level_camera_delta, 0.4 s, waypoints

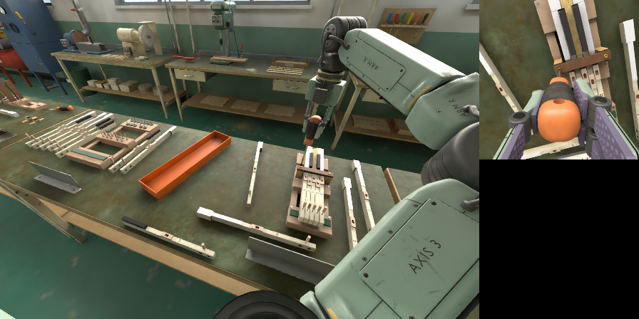R 234 295 492, 0 100 0, 80 0 -59, 31. Base. Camera 540, 0 66 76, 100 0 0

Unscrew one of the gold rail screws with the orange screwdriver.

R500498498500611500491 B500500500
